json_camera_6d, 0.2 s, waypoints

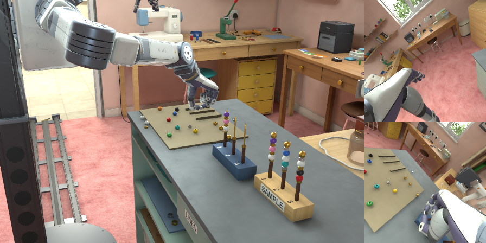R 60 -35 1278, 1 93 37, 78 -23 58, 2, tips 17 34 106, 18 58 108, 7 45 65, -10 42 57, -22 42 52. L -164 -511 1834, 0 93 37, -79 22 -57, 96, tips 15 12 123, 21 -106 124, 4 -106 125, -13 -107 122, -28 -104 102. Base. Camera 591, 0 -93 -37
{"right": {"position": [0.060, -0.035, 1.278], "rotation": [-0.622, -0.286, 0.729, 0.783, -0.235, 0.576], "gripper": 0.002, "thumb": [0.017, 0.034, 0.106], "index": [0.018, 0.058, 0.108], "middle": [0.007, 0.045, 0.065], "ring": [-0.010, 0.042, 0.057], "little": [-0.022, 0.042, 0.052]}, "left": {"position": [-0.164, -0.511, 1.834], "rotation": [0.610, 0.293, -0.736, -0.792, 0.224, -0.568], "gripper": 0.096, "thumb": [0.015, 0.012, 0.123], "index": [0.021, -0.106, 0.124], "middle": [0.004, -0.106, 0.125], "ring": [-0.013, -0.107, 0.122], "little": [-0.028, -0.104, 0.102]}, "base": [0.000, 0.000, 0.000]}

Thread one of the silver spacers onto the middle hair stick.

{"right": {"position": [0.093, -0.062, 1.233], "rotation": [-0.620, -0.288, 0.730, 0.785, -0.233, 0.574], "gripper": 0.000, "thumb": [0.018, 0.037, 0.105], "index": [0.019, 0.054, 0.106], "middle": [0.007, 0.045, 0.065], "ring": [-0.010, 0.042, 0.057], "little": [-0.021, 0.041, 0.052]}, "left": {"position": [-0.164, -0.511, 1.834], "rotation": [0.610, 0.294, -0.736, -0.792, 0.224, -0.568], "gripper": 0.096, "thumb": [0.015, 0.012, 0.123], "index": [0.021, -0.106, 0.124], "middle": [0.004, -0.106, 0.125], "ring": [-0.013, -0.107, 0.122], "little": [-0.028, -0.104, 0.102]}, "base": [0.000, 0.000, 0.000]}
